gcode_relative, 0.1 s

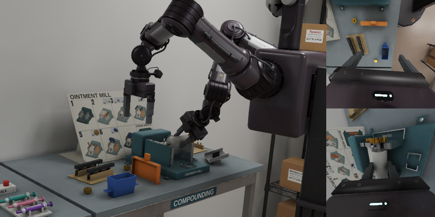R 451 -18 124, 66 -14 -74, -73 14 -67, 39. L 459 272 251, 0 -1 -100, -96 27 0, 110. Base. Camera -428 1528 549, 52 -84 -17, -84 -54 8

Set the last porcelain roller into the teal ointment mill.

T1 G91 G1 X0.0 Y0.2 Z-2.7 A0.0 B0.0 C0.0 S35.0
